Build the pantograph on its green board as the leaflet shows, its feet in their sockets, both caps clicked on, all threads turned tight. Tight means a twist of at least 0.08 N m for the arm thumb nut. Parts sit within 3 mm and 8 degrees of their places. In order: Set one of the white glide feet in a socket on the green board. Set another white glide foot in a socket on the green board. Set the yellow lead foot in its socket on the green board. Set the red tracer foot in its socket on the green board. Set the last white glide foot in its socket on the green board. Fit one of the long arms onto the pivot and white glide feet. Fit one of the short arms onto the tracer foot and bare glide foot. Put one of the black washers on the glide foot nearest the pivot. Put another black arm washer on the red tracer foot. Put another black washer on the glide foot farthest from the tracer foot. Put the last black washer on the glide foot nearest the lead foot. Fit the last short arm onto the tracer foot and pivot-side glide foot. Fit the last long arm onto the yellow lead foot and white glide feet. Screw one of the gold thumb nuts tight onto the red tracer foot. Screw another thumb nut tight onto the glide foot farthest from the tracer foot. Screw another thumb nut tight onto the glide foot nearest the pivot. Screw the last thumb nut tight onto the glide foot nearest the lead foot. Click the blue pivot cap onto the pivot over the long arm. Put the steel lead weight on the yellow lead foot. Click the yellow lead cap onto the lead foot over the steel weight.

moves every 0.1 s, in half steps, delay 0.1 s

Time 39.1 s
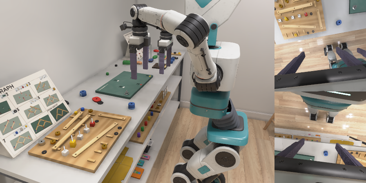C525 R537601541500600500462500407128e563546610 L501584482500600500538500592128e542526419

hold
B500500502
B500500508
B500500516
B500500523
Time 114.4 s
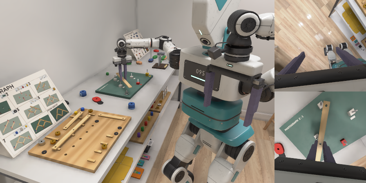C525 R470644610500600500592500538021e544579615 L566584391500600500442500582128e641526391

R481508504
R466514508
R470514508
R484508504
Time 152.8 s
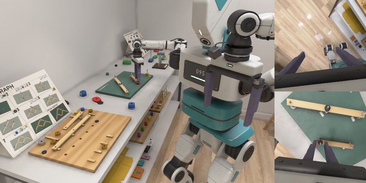C525 R496647623500600500462500592032e571584614 L566584391500600500442500582128e641526392

R500444500e494492501
R500462500e494494501
R500482500e500494500
Re500498500
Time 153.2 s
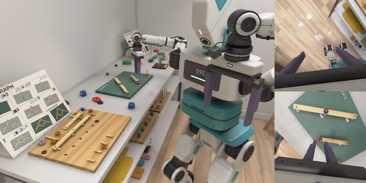C525 R496636623500600500462500592032e570581614 L566584391500600500442500582128e641526392

hold
hold
B502500500
B509500500
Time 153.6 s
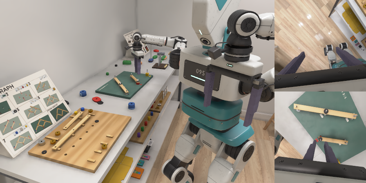C525 R496636623500600500462500592032e570581614 L566584391500600500442500582128e641526391

B521500500
B536500500
B548500501
B556500501
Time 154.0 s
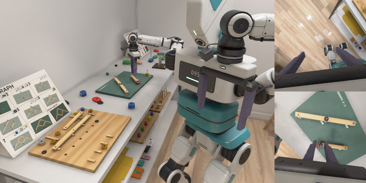C525 R487636617500600500462500592032e563581609 L557584384499600500442500582128e634526386

B558500500
B555500500
B549500501
B538500501
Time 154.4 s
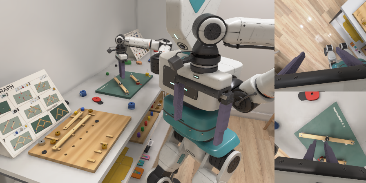C525 R466636602500600500461500592032e542581594 L537584370500600500442500582128e614526372

B524500500
B509500500
hold
hold
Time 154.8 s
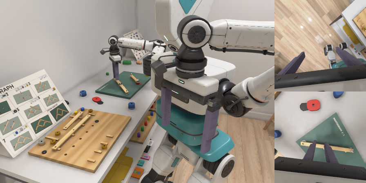C525 R459636597500600500461500592032e532581587 L530584364500600500442500581128e604526365

hold
hold
hold
hold
R489500472
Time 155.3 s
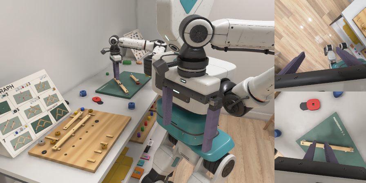C525 R459636597500600500461500592032e533581588 L530584365500600500442500581128e605526366

R475500440
R464500412
R457500393e451504507
R453500382
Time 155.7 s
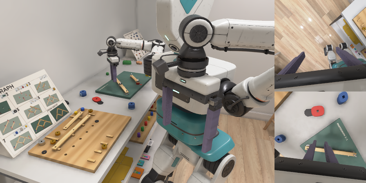C525 R454636586500600500461500592032e529580588 L530584365500600500442500581128e605526366

R453500382
R453500382
R451500383e404506493
R453500382
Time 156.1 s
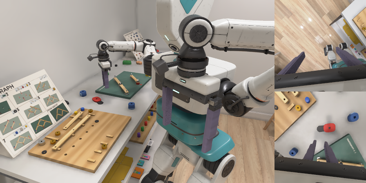C525 R444636560500600501461499592032e512579589 L530584365500600500442500581128e605526366

R453500382
R453500382
R451500383
R452500384
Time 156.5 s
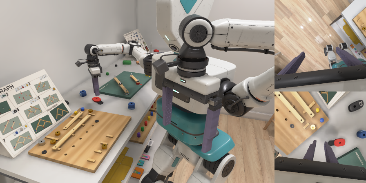C525 R434636534501600501461500592032e488580584 L530584365500600500442500581128e605526366

R454500383
R453500382
R451500383
R451500383e417510407
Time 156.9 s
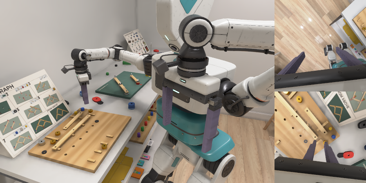C525 R423636508501600501461500592032e464584568 L530584365500600500442500581128e605526366

R453500382e427502401
R453500382
R451500383
R451500383
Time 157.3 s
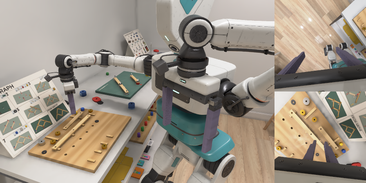C525 R413636482501600501461500592032e447586546 L530584365500600500442500581128e605526366

R451502383
R451506383
R451512385
R453528393
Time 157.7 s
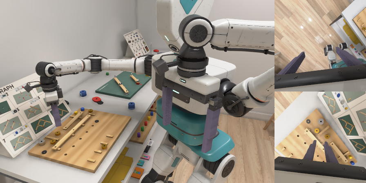C525 R403637456502600501461500592032e440585518 L530584365500600500442500581128e605526366

R458542406
R470544436
R482536464
R489520488
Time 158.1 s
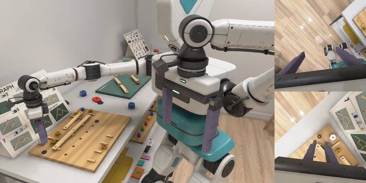C525 R395645436502600501461500592032e442585493 L530584365500600500442500581128e605526366

R495506499
hold
hold
hold
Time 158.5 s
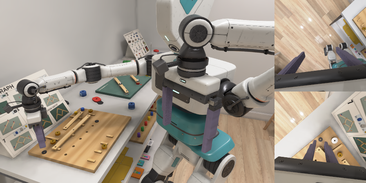C525 R394647434500600500461500592032e442586490 L530584365500600500442500581128e605526366

hold
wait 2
R498516501
R497534499
R497544499
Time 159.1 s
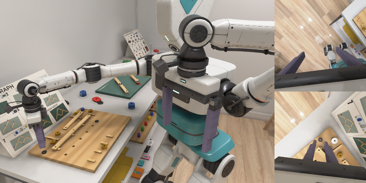C525 R393648434500600500461500592032e442587491 L530584365500600500442500581128e605526366

R497544499
R498534501
R500522500
hold
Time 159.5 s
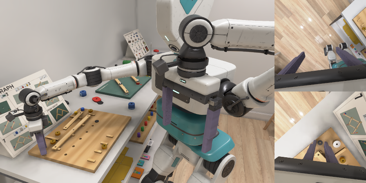C525 R393657434500600500461500592032e443591490 L530584365500600500442500581128e605526366

hold
R500500500500500500468
hold
hold
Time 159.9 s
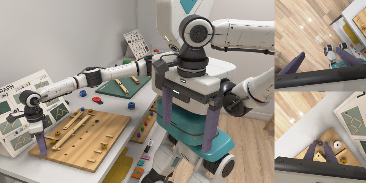C525 R393658434500600500461500592032e443592490 L530584365500600500442500581128e605526366

hold
R500498500
R500488500
R500476500
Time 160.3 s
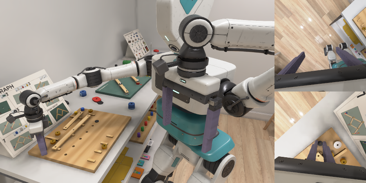C525 R393658434500600500461500592020e443592490 L530584365500600500442500581128e605526366

R500462500
R500454500
R500460500
R500472500
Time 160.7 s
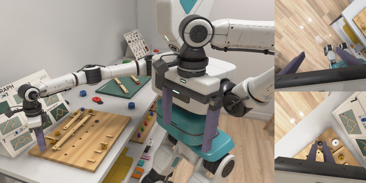C525 R393651434500600500461500592020e442588490 L530584365500600500442500581128e605526366

R500486500
hold
hold
hold
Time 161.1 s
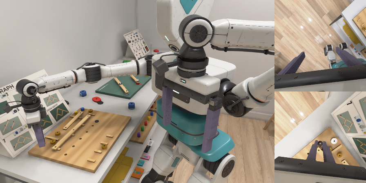C525 R393647434500600500461500592020e442586490 L530584365500600500442500581128e605526366

R502472508
R507444524
R518446559
R528468593
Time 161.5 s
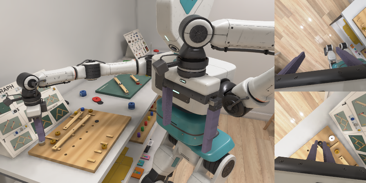C525 R394639438499600500461500592020e442584493 L530584365500600500442500581128e605526366

R532486616
R537496624
R539500628
R539502628
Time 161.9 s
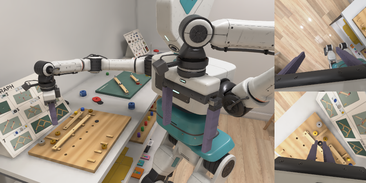C525 R401636463499600500461500592020e440585522 L530584365500600500442500581128e605526366

R539502628
R539502628
R537500629
R537500629
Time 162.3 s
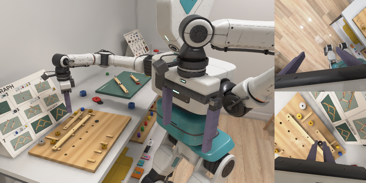C525 R409636491499600500461500592020e449586549 L530584365500600500442500581128e605526366

R537502629
R539502628
R538500626
R536500627
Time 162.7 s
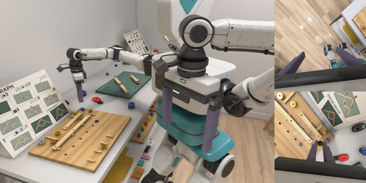C525 R418636519500600500461500592020e466584570 L530584365500600500442500581128e605526366

R536500627
R538500626e594490548
R538500626e591496538
R536500627e589496530
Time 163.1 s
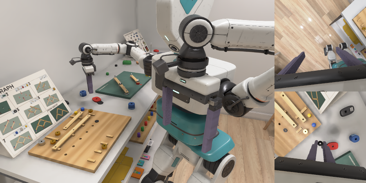C525 R426636546500600500461500592020e487581583 L530584365500600500442500581128e605526366

R536500627e579496522
R535500625
R535500625
R538500626
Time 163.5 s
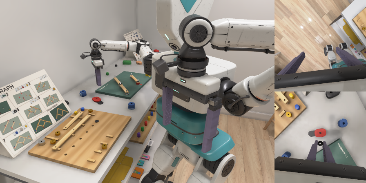C525 R434636574500600499461501592020e505580588 L530584365500600500442500581128e605525365

R538500626e543500503
R536500627e531502501
R535500625e521498500
R535500625e509496499
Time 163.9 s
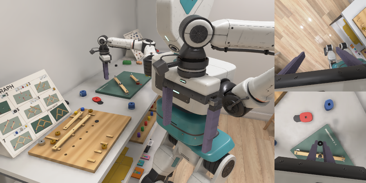C525 R442636602500600499461501592020e514579589 L530584365500600500442500581128e605526366

R536502627e497500499
R535506625
R532518620
R530530612
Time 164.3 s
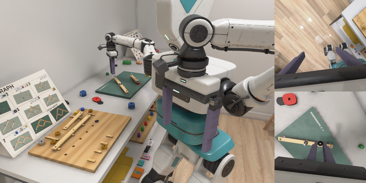C525 R450637629500600499461501592020e513579589 L530584365500600500442500581128e605525366

R523534584
R511532551
R503520526
hold
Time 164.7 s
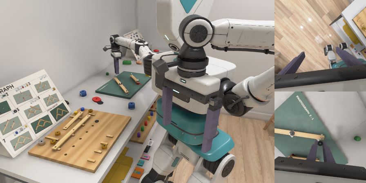C525 R455644645500600499461501592020e504580588 L530584365500600500442500581128e605526365

hold
hold
hold
R495502499
R491504496
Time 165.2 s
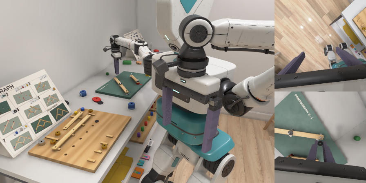C525 R455645646500600500461500592020e503581588 L530584365500600500442500581128e605526366

R488504495
R490504494
R491504496
R491504496
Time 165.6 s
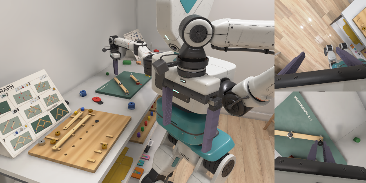C525 R452645645500600500461500592020e501581588 L530584365500600500442500581128e605526366

R491504496
R491506496
R495506499
R497508499
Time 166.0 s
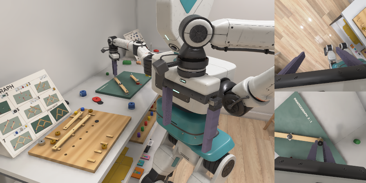C525 R451647644500600500461500592020e500581588 L530584365500600500442500581128e605526366

R500510500
R500512500
R500512500
R500510500
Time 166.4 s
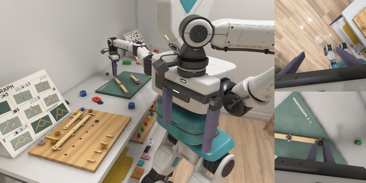C525 R450649644500600500461500592020e500582587 L530584365500600500442500581128e605526366

R500510500
R500512500
R500512500
R500510500
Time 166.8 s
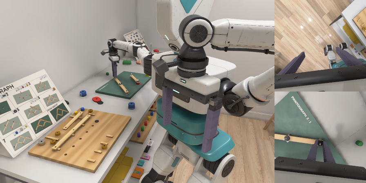C525 R450651644500600500461500592020e500583588 L530584365500600500442500581128e605526366

R500510500
hold
hold
hold
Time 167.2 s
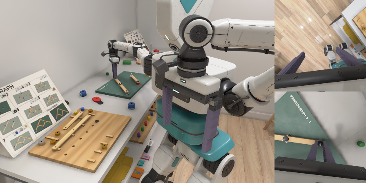C525 R450653644500600500461500592020e500584587 L530584365500600500442500581128e605526366

hold
R500502500500500500512
hold
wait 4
R500488500
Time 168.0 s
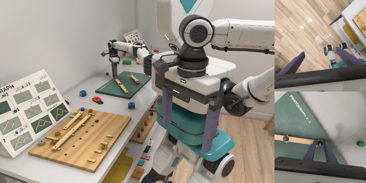C525 R450653644500600500461500592032e500584587 L530584365500600500442500581128e605526366

R500462500
R498438485500502500500e515480503
R497422458500504500500
R495432431500506500500
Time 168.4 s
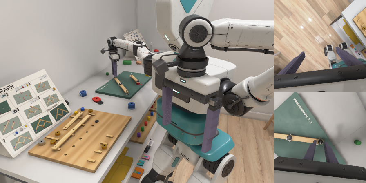C525 R450645643500600500462500592032e501581588 L530584365500600500442500581128e605526366

R495464406500506500500
R494492388498506501500e563504505
R492500378498506501500e550514503
R493500371497506499500
